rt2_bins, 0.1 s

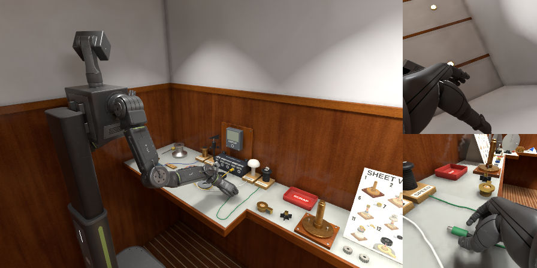R 448 -499 24, 59 -4 -81, -6 -100 0, 14, tips 12 21 104, 13 58 105, 5 36 62, -8 34 56, -18 33 50. L 353 200 487, 52 50 69, 6 79 -61, 81, tips 13 10 103, 18 -89 104, 3 -90 105, -11 -90 102, -24 -88 86. Base. Camera -415 -1002 731, 72 60 -35, 63 -78 -3

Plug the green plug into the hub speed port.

0 129 127 126 128 128 128 211 128 128 128 128 128 128 128 128 128 128 128 128 128 128 128 128 128 128 128 128 128 0 128 128 128 128 128 128 128 128 128 128 128 128 128 128 128 128 128 128
